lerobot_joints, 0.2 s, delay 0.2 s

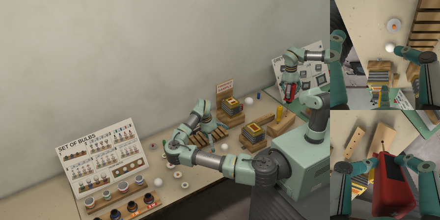R joints 123 51 -123 95 -101 106 -7, 478 -346 233, -10 0 -100, -98 -16 10, 38, tips 0 -22 144, 25 14 146, -27 14 146. L joints 86 43 -81 106 -118 105 59, 484 163 160, 0 -21 -98, 87 48 -11, 121, tips 0 27 146, 71 -41 147, -83 -48 140. Torso joints 347. Base. Camera -520 794 1344, 72 -28 -63, -44 -89 -12
{"right_j1.pos": 123.3, "right_j2.pos": 51.5, "right_j3.pos": -122.5, "right_j4.pos": 95.1, "right_j5.pos": -101.2, "right_j6.pos": 106.3, "right_j7.pos": -6.6, "right_grip.pos": 27, "right_thumb_x.pos": 0.0, "right_thumb_y.pos": -22.3, "right_thumb_z.pos": 144.3, "right_index_x.pos": 24.8, "right_index_y.pos": 13.8, "right_index_z.pos": 145.6, "right_middle_x.pos": -27.3, "right_middle_y.pos": 14.2, "right_middle_z.pos": 145.6, "left_j1.pos": 86.4, "left_j2.pos": 43.0, "left_j3.pos": -80.6, "left_j4.pos": 106.1, "left_j5.pos": -118.1, "left_j6.pos": 104.8, "left_j7.pos": 59.4, "left_grip.pos": 85, "left_thumb_x.pos": 0.0, "left_thumb_y.pos": 27.1, "left_thumb_z.pos": 146.5, "left_index_x.pos": 71.3, "left_index_y.pos": -40.8, "left_index_z.pos": 146.8, "left_middle_x.pos": -82.7, "left_middle_y.pos": -48.4, "left_middle_z.pos": 139.6, "t1.pos": 347.0, "forward.pos": 0.0, "left.pos": 0.0, "turn_left.pos": 0.0}

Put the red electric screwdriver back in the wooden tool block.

{"right_j1.pos": 123.4, "right_j2.pos": 51.5, "right_j3.pos": -122.5, "right_j4.pos": 95.1, "right_j5.pos": -101.2, "right_j6.pos": 106.4, "right_j7.pos": -6.6, "right_grip.pos": 17, "right_thumb_x.pos": -1.0, "right_thumb_y.pos": -19.2, "right_thumb_z.pos": 143.2, "right_index_x.pos": -2.8, "right_index_y.pos": 7.8, "right_index_z.pos": 133.1, "right_middle_x.pos": 4.4, "right_middle_y.pos": 7.7, "right_middle_z.pos": 130.7, "left_j1.pos": 86.4, "left_j2.pos": 43.0, "left_j3.pos": -80.6, "left_j4.pos": 106.1, "left_j5.pos": -118.1, "left_j6.pos": 104.8, "left_j7.pos": 59.4, "left_grip.pos": 85, "left_thumb_x.pos": 0.0, "left_thumb_y.pos": 26.9, "left_thumb_z.pos": 146.4, "left_index_x.pos": 70.9, "left_index_y.pos": -41.2, "left_index_z.pos": 146.8, "left_middle_x.pos": -83.2, "left_middle_y.pos": -48.5, "left_middle_z.pos": 139.4, "t1.pos": 347.1, "forward.pos": 0.0, "left.pos": -0.1, "turn_left.pos": 0.0}
